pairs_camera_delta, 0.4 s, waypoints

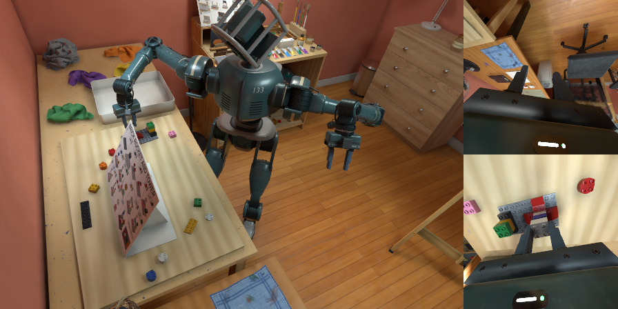R -478 -139 1400, -8 70 71, -83 35 -44, 31. L 380 42 1065, -8 95 29, 100 8 3, 50. Base. Camera 1037, 7 -70 -71

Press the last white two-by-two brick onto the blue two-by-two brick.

R: position x=-3 y=+4 z=+9 grip=-30 | L: position x=+0 y=+0 z=+0
